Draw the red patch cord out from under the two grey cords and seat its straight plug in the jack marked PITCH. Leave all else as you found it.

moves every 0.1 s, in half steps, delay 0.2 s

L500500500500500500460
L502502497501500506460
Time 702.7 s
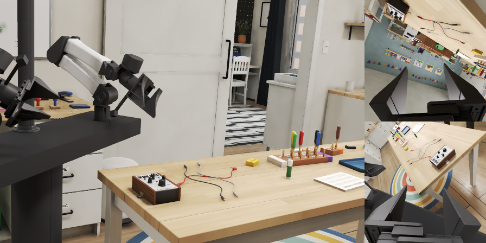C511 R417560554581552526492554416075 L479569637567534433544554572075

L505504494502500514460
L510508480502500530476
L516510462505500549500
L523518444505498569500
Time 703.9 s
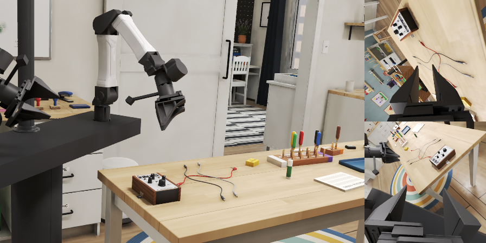C511 R417560554581552526492554416075 L495580612526575439492564576028

L535550386517450596500
L534556387521446591500
L532564393525444589500
L521572413527446584500
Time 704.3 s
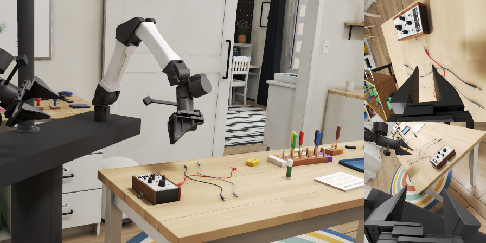C511 R417560554581552526492554416075 L504589594504583445455551574028

L511576440527450576500
L497568468527458564500
L491554485522468550500
L489532494516478535500
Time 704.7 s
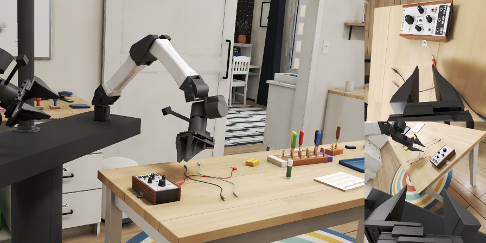C511 R417560554581552526492554416075 L509600580487586451427525564028

hold
L490508500
hold
L493502500
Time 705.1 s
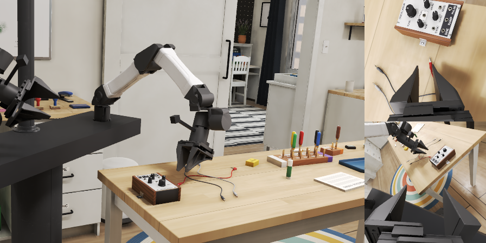C511 R417560554581552526492554416075 L508606579479587455418509556028

L496508502500496513500
L497518508502496524500
L495532509504496528500
L491540511505496526500
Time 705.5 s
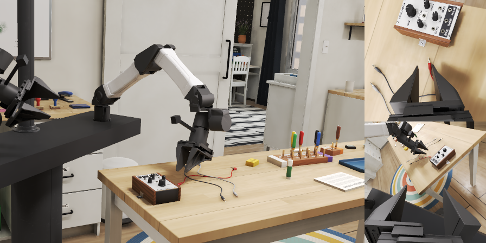C511 R417560554581552526492554416075 L508606579477586455417506556028

L487542513506498522500
L487538510505498516500
L492534507
L493530502501500508500
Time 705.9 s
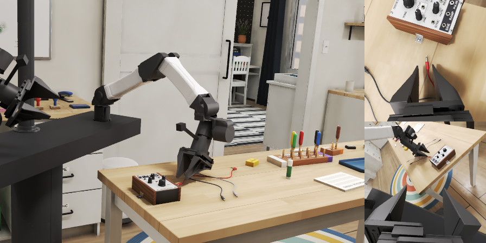C511 R417560554581552526492554416075 L507613580469585457416496554028

L496524502
hold
L499512502500500503500
hold
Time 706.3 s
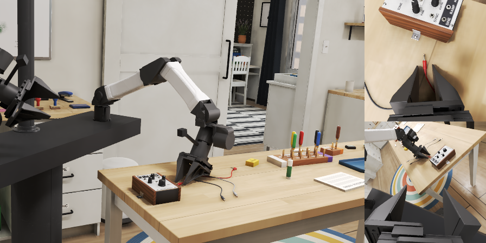C511 R417560554581552526492554416075 L507616581465584457416493554028

L500512503503500500472
hold
hold
hold
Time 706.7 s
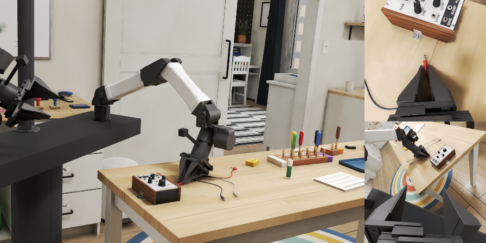C511 R417560554581552526492554416075 L507616581465583456416493554007

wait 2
L495498504
L493480500
L486448495504502495500
L481414488504502488500
L481388483502504474500
L482378481502504464500
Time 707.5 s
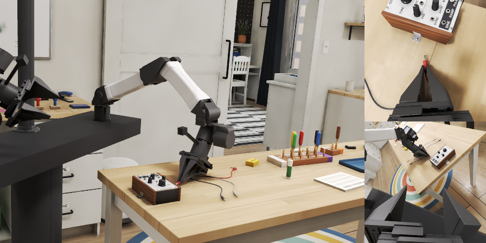C511 R417560554581552526492554416075 L506613580465583457416493554006

L482380481503504454500
L486382479502504448500
L486386479503504444500
L490386480501502443500
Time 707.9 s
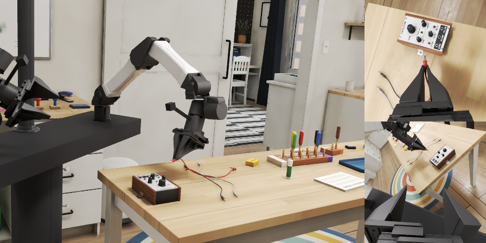C511 R417560554581552526492554416075 L502594577477588457419507558006

L497386488501502443500
L506384495501502443500
L520382507502502441500
L531386522504502442500
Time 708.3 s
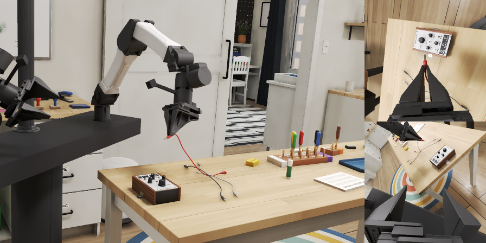C511 R417560554581552526492554416075 L498574573499590456426528561006

L550394543504504442500
L564406564505506444500
L573422582505508444500
L577436587505510444500
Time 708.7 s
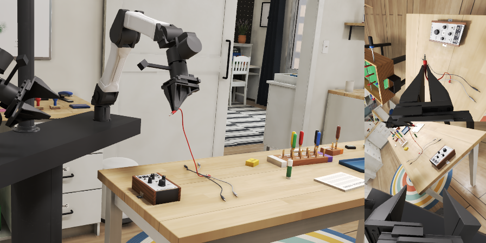C511 R417560554581552526492554416075 L502556574522586454436548560006

L574448577506510446500
L568454562504510452500
L556462543500510460500
L539470528500508470500
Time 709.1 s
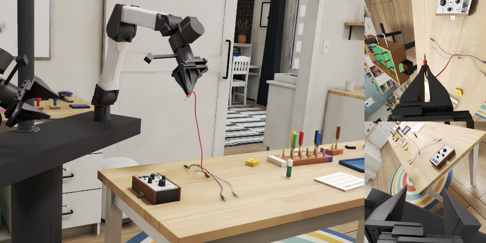C511 R417560554581552526492554416075 L512545588541580456449560562006

L525478514
hold
L509488502500504490500
L506492499
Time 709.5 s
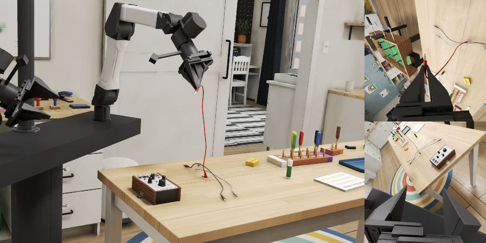C511 R417560554581552526492554416075 L517542593549575456458565563006

hold
hold
hold
hold
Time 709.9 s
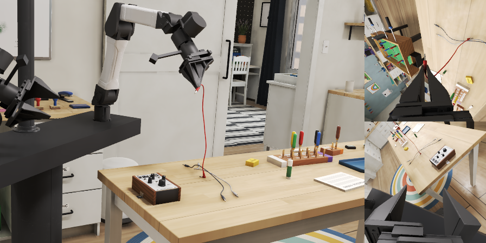C511 R417560554581552526492554416075 L518541593550574455460565564006

hold
hold
hold
hold
